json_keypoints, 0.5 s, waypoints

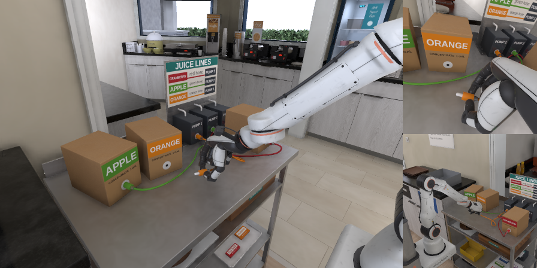R 590 58 49, 21 34 -92, 86 -50 1, 3, tips 22 50 154, 26 83 156, 9 64 89, -14 60 80, -31 59 72. Base. Camera 172 521 504, 62 -66 -44, -72 -69 2
{"arm": {"points": [564.7, 17.6, 158.9, 580.1, 63.8, 48.6, 599.6, 52.5, 48.9], "thumb": [22.2, 49.5, 154.0], "index": [25.6, 82.8, 156.0], "middle": [9.2, 64.0, 89.2], "ring": [-14.4, 60.0, 79.8], "little": [-31.1, 59.1, 72.4]}, "base": [0.0, 0.0, 0.000]}

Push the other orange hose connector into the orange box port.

{"arm": {"points": [587.3, 63.6, 159.8, 624.2, 92.5, 48.9, 634.5, 75.4, 49.7], "thumb": [26.9, 72.6, 142.6], "index": [30.4, 59.9, 143.0], "middle": [9.3, 64.0, 89.1], "ring": [-14.7, 60.4, 79.4], "little": [-30.5, 59.1, 72.4]}, "base": [0.0, 0.1, 0.000]}
